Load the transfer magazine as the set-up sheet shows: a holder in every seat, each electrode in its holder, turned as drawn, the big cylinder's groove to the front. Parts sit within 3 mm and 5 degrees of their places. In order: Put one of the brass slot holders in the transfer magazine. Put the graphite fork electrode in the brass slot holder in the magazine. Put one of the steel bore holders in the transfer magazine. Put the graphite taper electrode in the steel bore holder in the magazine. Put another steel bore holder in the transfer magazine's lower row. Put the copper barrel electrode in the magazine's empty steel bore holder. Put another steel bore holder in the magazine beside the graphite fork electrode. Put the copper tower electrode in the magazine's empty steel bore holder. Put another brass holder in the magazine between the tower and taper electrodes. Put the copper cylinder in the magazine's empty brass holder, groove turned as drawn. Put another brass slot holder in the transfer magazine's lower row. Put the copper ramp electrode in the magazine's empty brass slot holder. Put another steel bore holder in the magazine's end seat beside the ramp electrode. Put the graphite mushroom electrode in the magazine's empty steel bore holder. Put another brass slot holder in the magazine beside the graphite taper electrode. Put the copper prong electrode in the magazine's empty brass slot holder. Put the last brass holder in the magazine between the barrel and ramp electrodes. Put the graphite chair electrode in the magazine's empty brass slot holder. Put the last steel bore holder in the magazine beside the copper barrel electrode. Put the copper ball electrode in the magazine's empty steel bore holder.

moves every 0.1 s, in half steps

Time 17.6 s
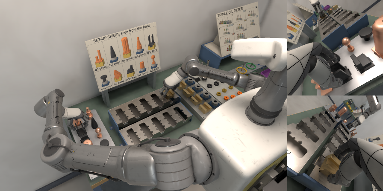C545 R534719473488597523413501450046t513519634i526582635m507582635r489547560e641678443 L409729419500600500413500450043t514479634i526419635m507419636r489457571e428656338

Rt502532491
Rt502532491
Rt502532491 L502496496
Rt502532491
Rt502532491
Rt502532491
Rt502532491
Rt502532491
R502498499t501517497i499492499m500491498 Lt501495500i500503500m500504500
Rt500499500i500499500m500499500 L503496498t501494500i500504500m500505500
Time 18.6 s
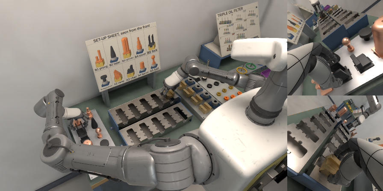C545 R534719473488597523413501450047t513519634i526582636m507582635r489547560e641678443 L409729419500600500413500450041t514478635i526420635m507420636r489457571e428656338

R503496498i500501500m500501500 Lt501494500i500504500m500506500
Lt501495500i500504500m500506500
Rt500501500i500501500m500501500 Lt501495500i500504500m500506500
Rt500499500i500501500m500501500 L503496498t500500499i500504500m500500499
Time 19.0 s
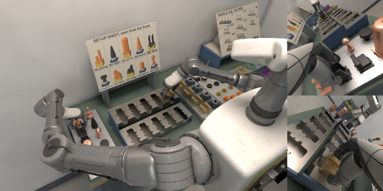C545 R534718473488597523413501450051t513517634i526584636m507584636r489547560e641678443 L409729419500600500413500450031t515473635i526425635m507426636r489457571e428656338

R501494497t499496500i500505500m500504500 Lt501494499i500502500m500504499
R501488497t499493500i500508500m500508500r500498505 Lt502481495i499506499m500509497r500500498
R502478499t499493500i500508500m500508500 Lt503470491i498511497m499515495r500500497
R502470499i500504500m500504500r500499506 Lt503467488i498514495m499516493r500500497
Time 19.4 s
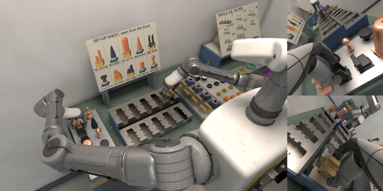C545 R534716473488597523413501450065t512511634i526592636m507591636r489545564e641677444 L409729419500600500413500450028t515471634i525426635m507426636r489456569e428656337

R502462499r500499506 L502486499t503468488i498515495m499517493r500500497
R503458501 L502466499t503469489r500500497
R504458502r500499503 L504436499t503469489i499515496r500500497
R509464506499502498500t500501500 L509410499t503469488r500500497e481460486
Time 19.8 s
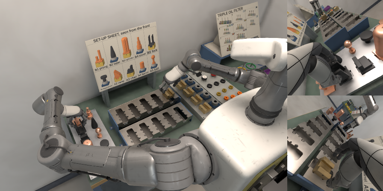C545 R534709473488597523413501450068t512509634i526593636m507592636r489544570e641674446 L409723419500600500413500450028t515471634i525426635m506426635r489456565e427653336

R513470516497508499500 L518394502t503469488r500499497e480452487
R516478525497512499500 L530390509t503469489r500499497e483452492
R520488535496518498500 L548406519t503469489e490466499
R524496541496522498500 L568432527t503469489r500499498e495480508
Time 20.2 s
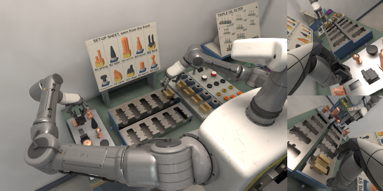C545 R537704478491597522409501458067t512510634i526593636m507592636r489544571e642671447 L414702421499600500413500450028t515470634i526426635m506426635r489455562e423644331

R528502546494526499500 L587458534t503469489e502496518
R531506551494528499500 L600474540t503469489r500498499e506502524
R531508551494528499500 L609484543t503469489e511508531
R529510553494528499500 L613490546t503469489e513512539
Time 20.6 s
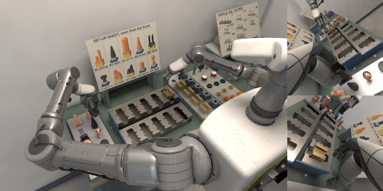C545 R542706488496598519403501475067t512510634i526593636m507592636r489544571e644670447 L434696430500600500413500450028t515470634i526426635m506426635r489453560e423644334

R528510551494528499500 L610490545t502469489e517514544
R528510551494528499500 L612490544t502469489e520516549
R530512550493528500500 L612490544t502469489e522512552
R530512550493526500500 L610492545t502469489
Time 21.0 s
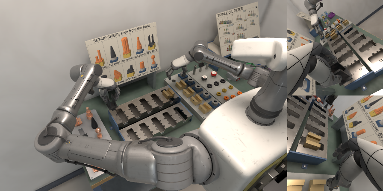C545 R548708499500599514400501495067t512510634i526593636m507592636r489544571e644670447 L456695439500600499413500450028t515470634i526426635m506426635r489453560e427646343

R530512550496526501500 L610490545t502469489
R528512551496528501500 L612490544t502469489
R530514550496528501500 L609490543t502469489
R529514548494528502500 L609490543t502469489
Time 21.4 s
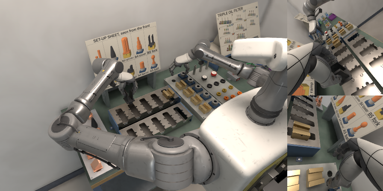C545 R554712510502600509401501514067t512510634i526593636m507592636r489544571e644670447 L479694449500600499413500450028t515470634i526426635m506426635r489453560e433648355

R529514548494528502500 L609490543t502469489
R528512551496528501500 L609490543t502469489e550502570
R527514549497526502500 L609490543t502469489e554498572
R526516547497526502500 L609490543t502469489
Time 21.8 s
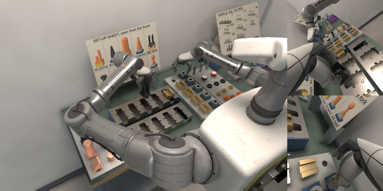C545 R560715521502600504406500533067t512510634i526593636m507592636r489544571e642670447 L501692459500600499413500450028t515470634i526426635m506426635r489453560e443649369

R526520543497526502500 L608492542t502469489
R523520540497522502500 L607490543t502469489
R521522532497518502500 L603498541t502469489m500517494
R515522523498512501500 L595508536t502469489
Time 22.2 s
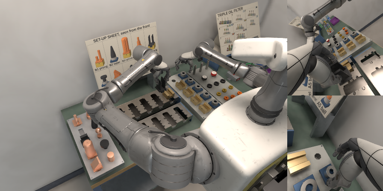C545 R565720529500600500412500548067t512510634i526593636m507592636r489544571e640671448 L523691469500600499413499450028t515470634i526426635m507426636r489453560e457649383

R509522513 L572520527t502469489
R503518505502502499500 L542532513t502469489
R498510501 L514530503t502469489
R498502497 L501516497t502469489
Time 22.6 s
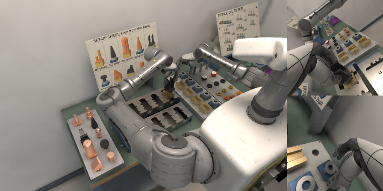C545 R566724532500600499414501550067t512510634i526593636m507592636r489544571e638672448 L534697473500600499413500450028t515470634i526426635m508426636r489453560e465652388

Lt502469489
Lt502469489
Lt502469489
Lt502469489
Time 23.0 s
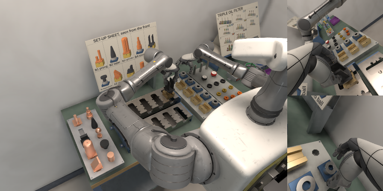C545 R566724532500600500414500550067t512510634i526593636m507592636r489544571e638672448 L534698473500600500413500450028t515470634i526426635m508426636r489453560e465652388

L498498497t502469489
L495498496t502469489
R497496495 Lt502469489
Lt502469489
